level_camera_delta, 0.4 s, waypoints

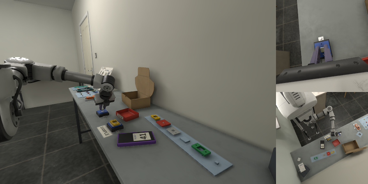R -230 277 738, -34 78 53, 84 0 55, 15. Camera 328, 0 24 97, 100 2 0

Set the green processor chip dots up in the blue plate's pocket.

R496508504500500500499
